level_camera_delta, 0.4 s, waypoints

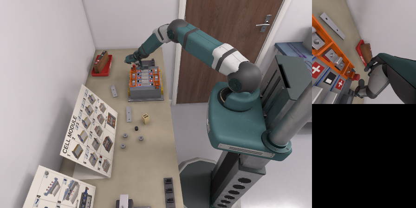R -166 805 1120, 13 82 55, -97 0 23, 17, tips 17 25 107, 17 69 108, 6 44 74. Base. Camera 936, -1 74 67, 100 1 0

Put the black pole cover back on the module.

R512504337499484500501i500501500m499500500 B500500500
